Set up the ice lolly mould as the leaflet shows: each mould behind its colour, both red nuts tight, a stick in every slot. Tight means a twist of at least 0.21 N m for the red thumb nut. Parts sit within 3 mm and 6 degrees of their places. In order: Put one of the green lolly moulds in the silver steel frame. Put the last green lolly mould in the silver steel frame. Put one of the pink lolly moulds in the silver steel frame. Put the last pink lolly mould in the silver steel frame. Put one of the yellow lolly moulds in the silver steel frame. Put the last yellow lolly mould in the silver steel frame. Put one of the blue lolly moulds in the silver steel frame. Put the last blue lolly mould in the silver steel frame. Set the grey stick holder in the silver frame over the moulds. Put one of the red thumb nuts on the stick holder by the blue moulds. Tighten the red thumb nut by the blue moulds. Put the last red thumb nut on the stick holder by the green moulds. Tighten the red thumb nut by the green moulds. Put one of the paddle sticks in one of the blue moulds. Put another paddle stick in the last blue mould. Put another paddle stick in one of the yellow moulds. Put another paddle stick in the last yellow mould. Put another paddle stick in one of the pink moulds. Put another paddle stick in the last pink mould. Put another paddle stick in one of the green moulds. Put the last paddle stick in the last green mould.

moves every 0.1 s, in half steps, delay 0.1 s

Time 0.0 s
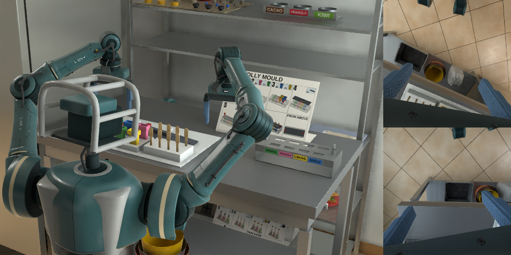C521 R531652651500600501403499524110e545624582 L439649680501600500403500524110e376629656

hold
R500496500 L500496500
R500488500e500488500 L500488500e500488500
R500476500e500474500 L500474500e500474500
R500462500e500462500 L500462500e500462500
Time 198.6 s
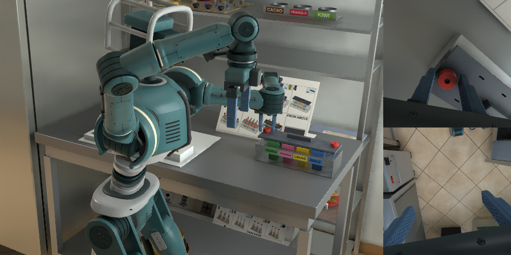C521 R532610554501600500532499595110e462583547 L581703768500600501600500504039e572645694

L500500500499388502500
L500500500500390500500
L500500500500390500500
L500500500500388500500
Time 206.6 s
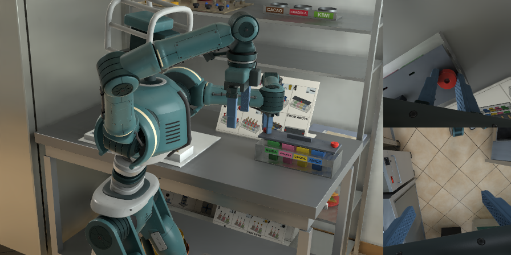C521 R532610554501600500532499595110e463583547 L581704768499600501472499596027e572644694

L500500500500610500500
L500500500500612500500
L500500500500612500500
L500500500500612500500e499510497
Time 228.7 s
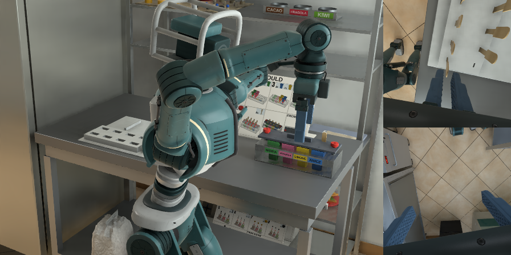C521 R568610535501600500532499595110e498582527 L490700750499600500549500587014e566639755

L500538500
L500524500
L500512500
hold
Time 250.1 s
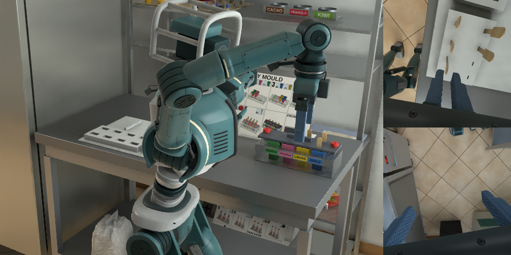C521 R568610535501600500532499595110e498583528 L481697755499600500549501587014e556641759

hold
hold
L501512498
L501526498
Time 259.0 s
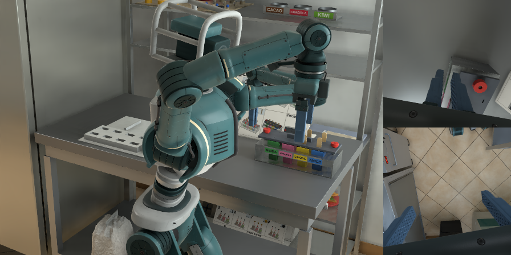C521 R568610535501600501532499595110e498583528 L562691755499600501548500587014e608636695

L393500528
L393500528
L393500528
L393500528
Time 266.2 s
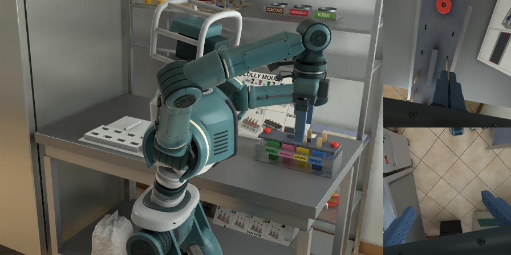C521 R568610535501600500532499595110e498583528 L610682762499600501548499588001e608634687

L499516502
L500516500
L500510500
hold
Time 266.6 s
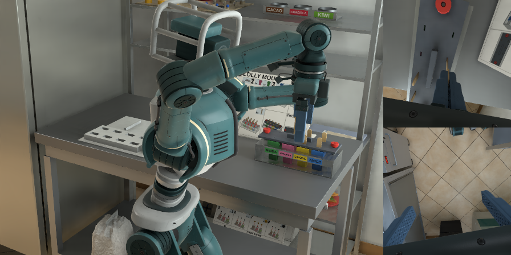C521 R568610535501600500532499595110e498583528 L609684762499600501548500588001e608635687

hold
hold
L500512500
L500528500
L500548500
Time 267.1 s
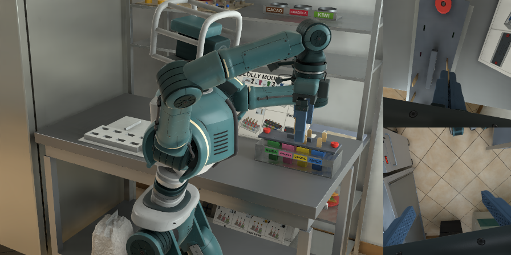C521 R568610535501600500532499595110e498583528 L609686762500600501548499588001e608637687

L500562500
L500562500
L500550500
L500534500
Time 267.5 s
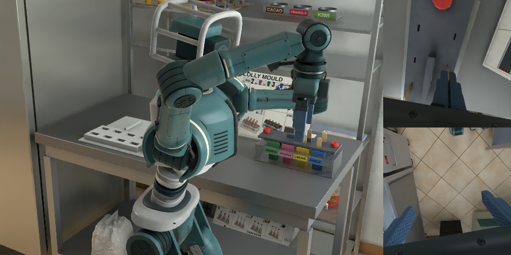C521 R568610535501600500532499595110e498583528 L609697762499600501548500588001e608641687

L499520502
L499510502
L500506500500502500514
L500502500500500500513
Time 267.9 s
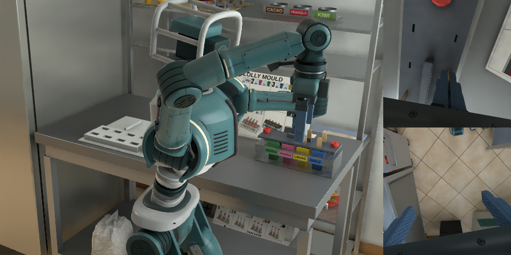C521 R568610535501600500532499595110e498582528 L609702762500600501548500587001e608644687

L500500500
hold
hold
hold
L500486500
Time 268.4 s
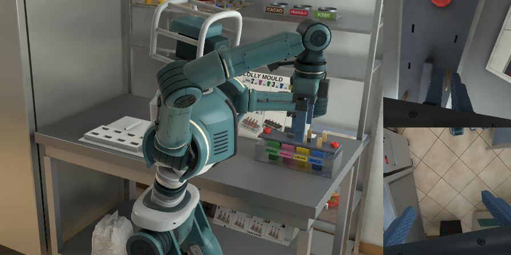C521 R568610535501600500532499595110e498583528 L609702762499600501548500588014e608644687

L496468500
L480448499
L460442500
L429462497
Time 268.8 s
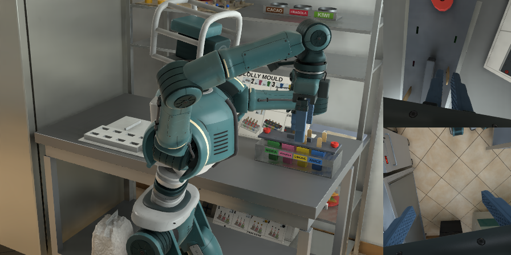C521 R568610535501600500532499595110e498582528 L608696762499600501548499587014e608641687

L404486498
L393500499
L392500501
L390500500
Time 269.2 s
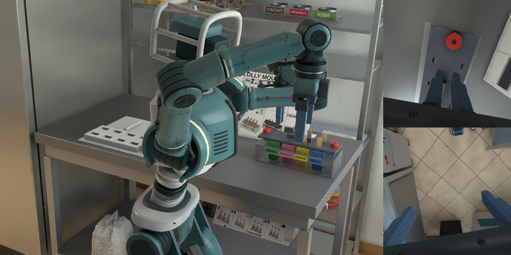C521 R568610535501600500532499595110e498583528 L590691762500600501548499587014e608638689

L390500500
L390502500e492502554
Re500500500 L391502498e489506562
L391500498
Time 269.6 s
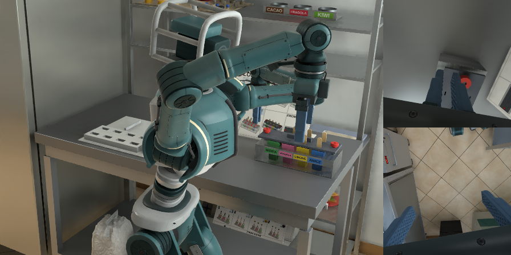C521 R568611535501600500532499595110e498583528 L564691762500600501548500587014e606638702

L390500500
L390502500
L392500501
L393500499
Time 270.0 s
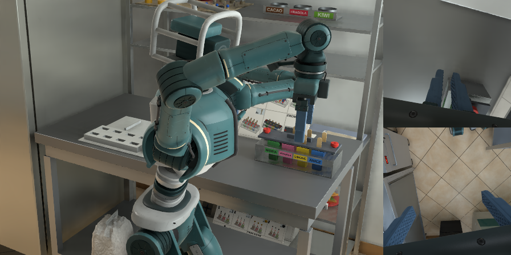C521 R568610535501600500532499595110e498583528 L541691761500600500548500588014e600637719

L391500498
L391500498
L390500500
L390502500
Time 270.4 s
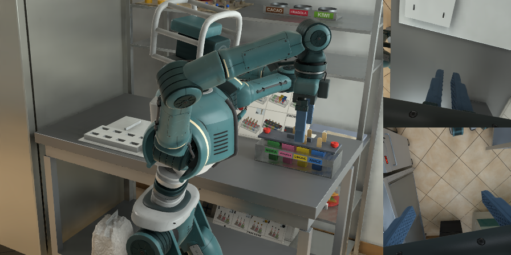C521 R568610535501600501532499595110e498583528 L518691761499600500548500587014e587637739

L390502500
L390500500
L391500498
L393500499
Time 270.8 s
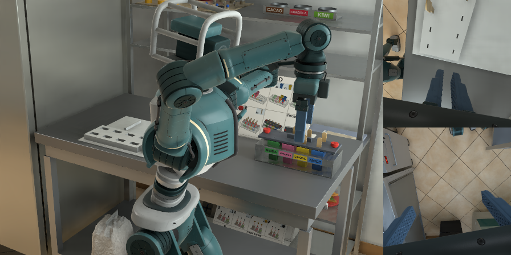C521 R568610535501600501532499595110e498583528 L497691761500600500548501587014e572638751

L397502499
L415512499
L437524499
L466528501
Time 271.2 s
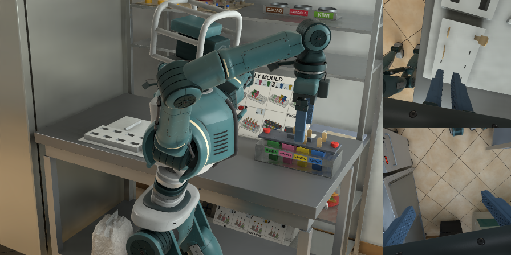C521 R568610535501600501532499595110e498583528 L477692761500600499548501587014e552641760

L487522500
L497512501
L500504500
hold
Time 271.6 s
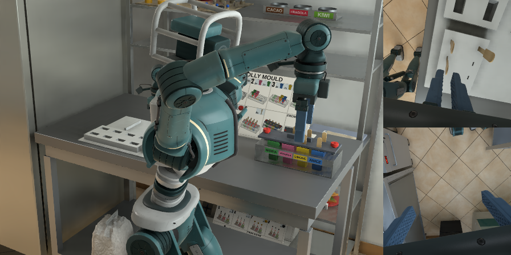C521 R568610535501600500532499595110e498583528 L472697761499600500549501587014e547643762

hold
L500514500
L501528498
L501542498
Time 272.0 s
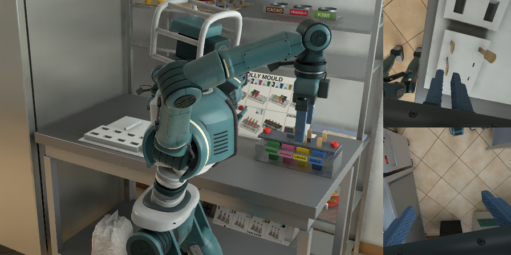C521 R568610535501600500532499595110e498583528 L472700761499600500548501587014e547643762

L501546498
L500538500
L500524500
L500512500
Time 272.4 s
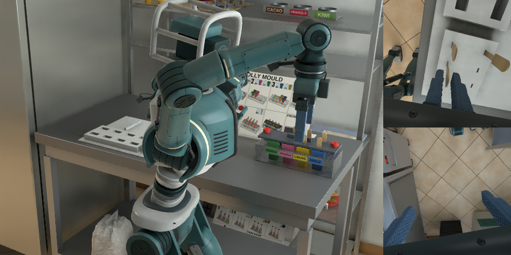C521 R568610535501600500532499595110e498583528 L472707760499600500548501587014e547644762

hold
hold
L500500500500500500486
hold
hold
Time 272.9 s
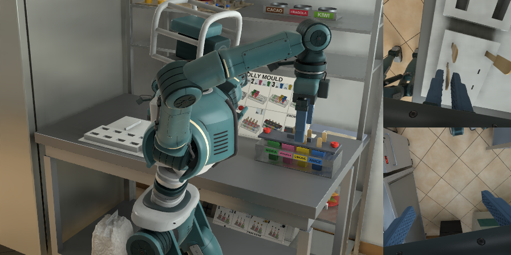C521 R568610535501600500532499595110e498583528 L472708760499600500548501587012e547644762

hold
hold
hold
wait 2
L500484500
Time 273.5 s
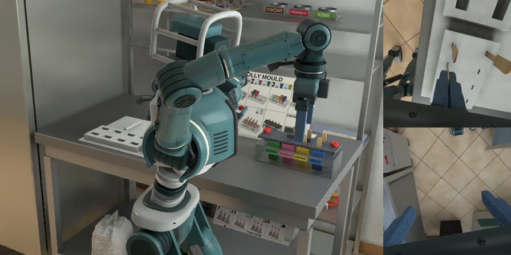C521 R568610535501600500532499595110e498583528 L472708760499600500548501587001e547644762

L500464500
L502432501
L507408499
L521396498
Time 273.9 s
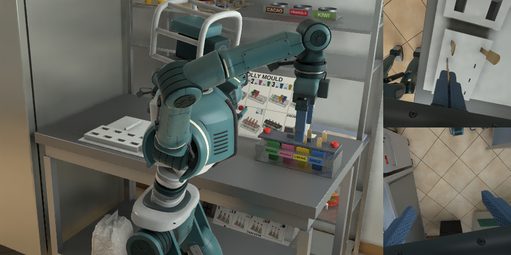C521 R568610535501600500532499595110e498583528 L472698761499600500548501587001e548643761

L542400497
L568420494500500500500
L590442492
L606468491
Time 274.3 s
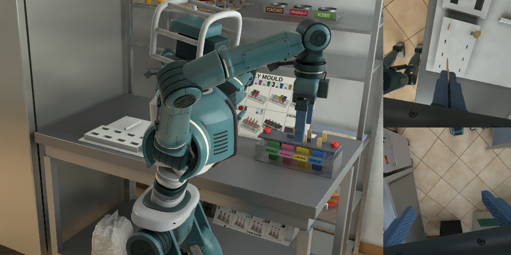C521 R568610535501600500532499595110e498582528 L486678759498600500548501588001e560640758

L611486490e605504448
L614498489
L614502489e604492421
L615502487e603468404
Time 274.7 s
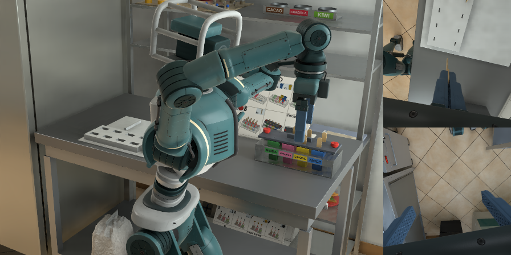C521 R568610535501600500532499595110e498582528 L506676757498600500548501588001e576641749

L615500487e595450389
L614498489e582464385
L614498489e567476382
L611500490e557486381
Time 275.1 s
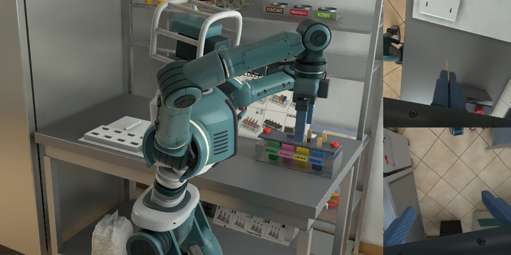C521 R568610535501600500532499595110e498582528 L530676755499600500548500588001e596633726

L614500489e544496383
L614500489e531492388
L614500489e519484393
L612498488e513498405
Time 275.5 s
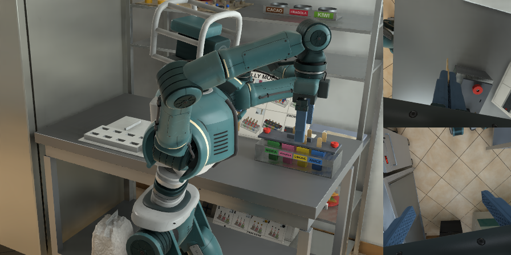C521 R568610535501600500532499595110e498583528 L557676752498600500548500587001e607631696

L611498490e507514420
L613500490e503512429
L614500489e495486435
L612500488e493482443
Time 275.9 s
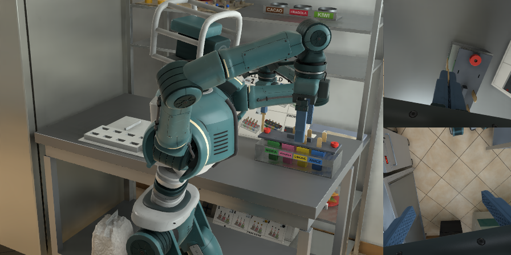C521 R568610535501600500532499595110e498583528 L578676750498600501548500587001e608633684

L607500489
L590512492
L568524494
L538528497
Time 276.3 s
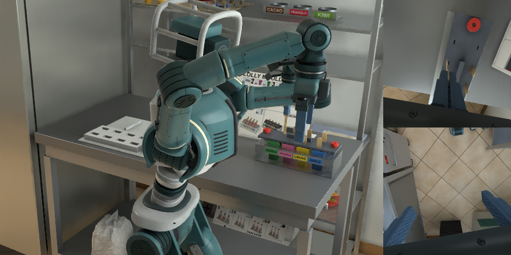C521 R568610535501600500532499595110e498582528 L598678748498600501548500587001e607632674

L513524500
L502514501
hold
L500502500
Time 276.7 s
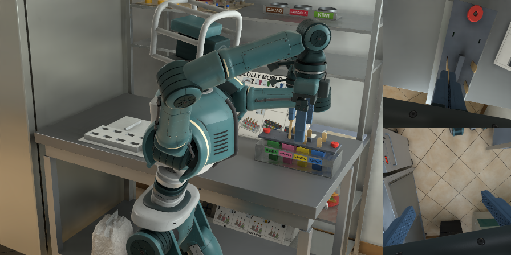C521 R568610535501600500532499595110e498582528 L602682748499600501548500588001e607635673

hold
hold
L500504500
L500508500
L500512500
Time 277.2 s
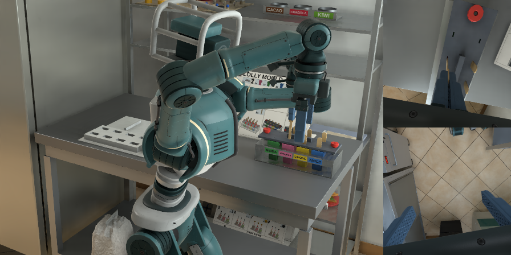C521 R568610535501600500532499595110e498582528 L602683748499600501548500588001e607635673

L500514500
L500510500
hold
hold
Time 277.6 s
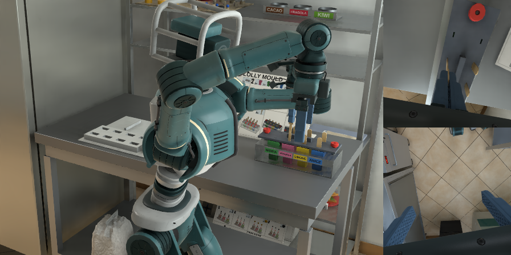C521 R568610535501600500532499595110e498582528 L602685748499600501548500588001e607636673

L500512500
L500528500
L500548500
L500562500
L499562502
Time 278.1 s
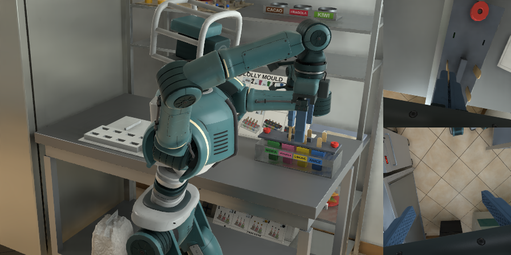C521 R568610535501600500532499595110e498582528 L602692748499600501548500588001e607641673

L502550501
L502532501
L500520500
L500510500
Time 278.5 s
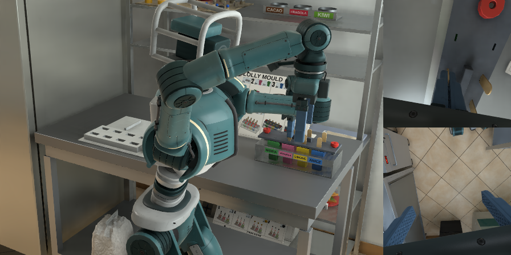C521 R568610535501600500532499595110e498582528 L602701748499600501548500587001e607644673

L500506500500500500514
L500502500500500500513
hold
hold
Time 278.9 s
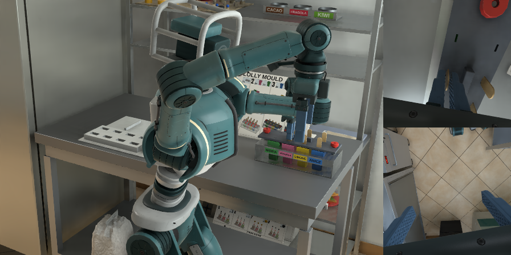C521 R568610535501600500532499595110e498582528 L602703748499600501548500587013e607645673

hold
hold
L500482500
L497464501
L478448504
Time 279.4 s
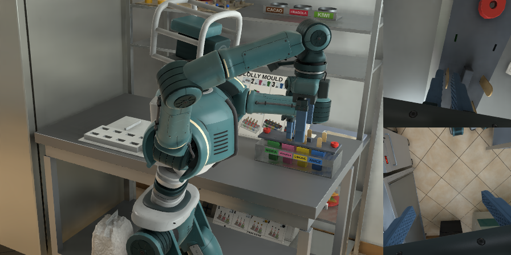C521 R568610535501600500532499595110e498582528 L602699748499600501548500587014e607643673

L452444511
L422462521
L401488526
L389500528
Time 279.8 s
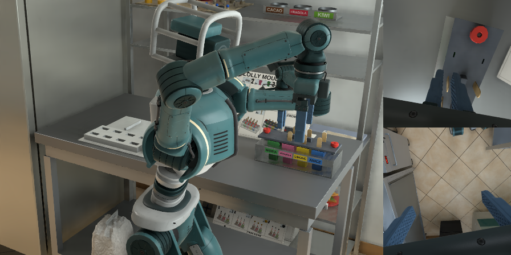C521 R568610535501600500532499595110e498582528 L590691751499600501548500588014e608639676

L389500528
L389500528
L389502528
L389502528
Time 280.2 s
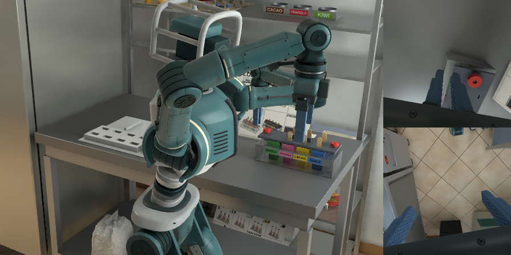C521 R568610535501600501532499595110e498582528 L563691758499600500548500587014e607637697

L389500528
L386500529
L389500528
L389500528
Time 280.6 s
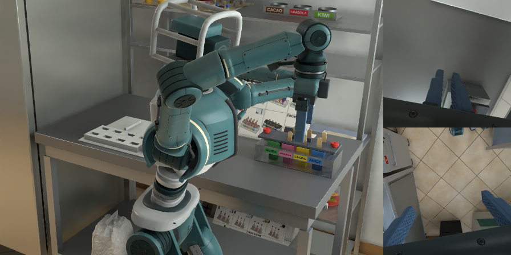C521 R568610535501600501532499595110e498582528 L540691764499600500548500588014e600636719

L389500528e438506603
L389500528e429508599
L389500528e421508592
L389500528e413512586
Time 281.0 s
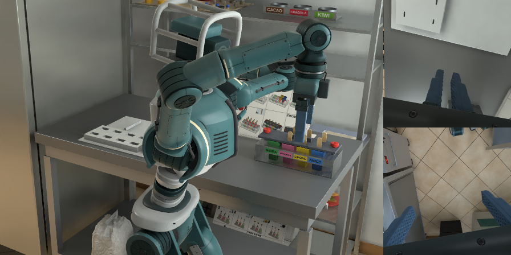C521 R568610535501600501532499595110e498583528 L519691769499600500549501587014e590637735

L389502528
L388500530
L389502528
L389500528
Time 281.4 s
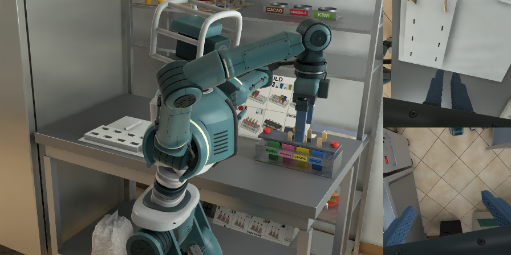C521 R568610535501600500532499595110e498582528 L495691775499600500548501587014e571639752

L394502527
L409512523
L433524517
L461528511
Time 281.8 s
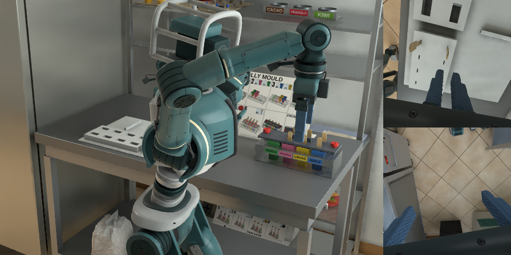C521 R568610535501600501532499595110e498582528 L473694780499600499549501587014e546642762

L486524506
L499514502
hold
hold
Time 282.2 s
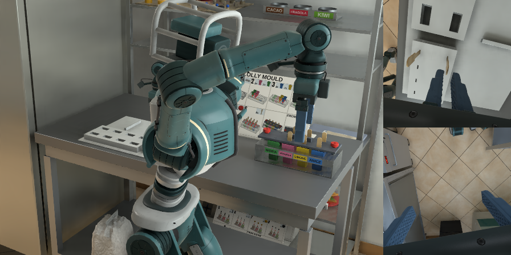C521 R568610535501600500532499595110e498582528 L471697781499600500548501587014e545643762

L500500500
L500502500
L500512500
L500526500
L499540502
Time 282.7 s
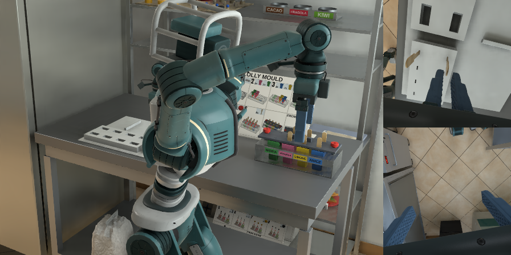C521 R568610535501600500532499595110e498582528 L471699781499600500548501587014e545643762

L499548502
L500540500
L500524500
L500510500
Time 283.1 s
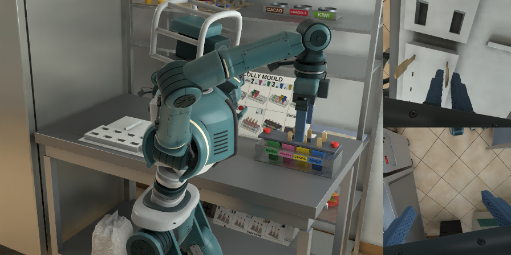C521 R568610535501600500532499595110e498582528 L471707781499600500548501587014e544644762

hold
L500500500
L500500500500500500486
hold
hold
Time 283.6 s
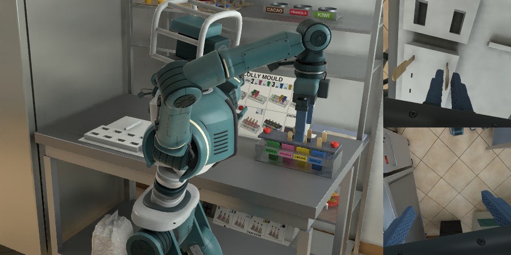C521 R568610535501600500532499595110e498582528 L471708781499600500548501587011e544644762

hold
hold
hold
L500484500
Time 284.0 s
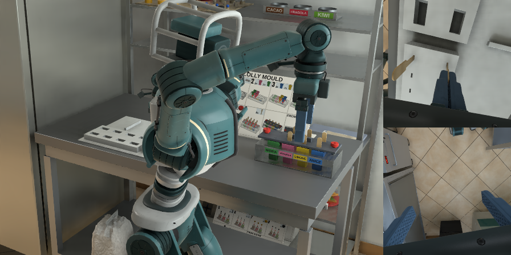C521 R568610535501600500532499595110e498582528 L471708781499600500548501587001e544644762

L500464500
L503434499
L507412499
L519400498
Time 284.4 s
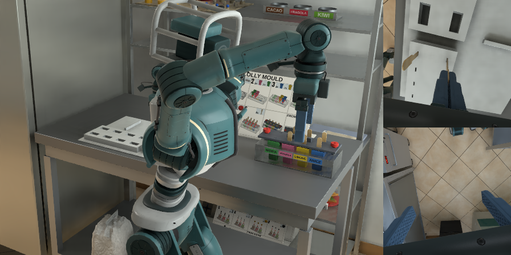C521 R568610535501600500532499595110e498582528 L472698781499600500548501587001e545643762

L536402496
L562418493
L584438494
L600466493
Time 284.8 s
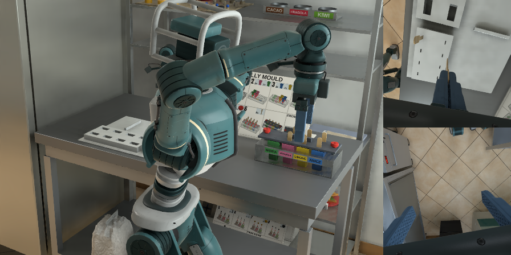C521 R568610535501600500532499595110e498582528 L484678780498600500548501588001e555640759

L608484490
L609494489
L609498489
L611502490e589486436
